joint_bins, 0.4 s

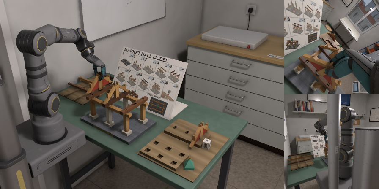R joints -24 -9 -6 117 -37 84 113, 366 -16 218, 0 1 -100, 6 -100 -1, 9, tips 13 27 104, 17 49 105, 3 48 105. Torso joints 507. Base. Camera -498 -949 803, 69 54 -48, 61 -79 0

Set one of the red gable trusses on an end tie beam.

128 131 128 133 128 121 132 0 128 128 128 128 128 128 128 128 128 128 128 128 128
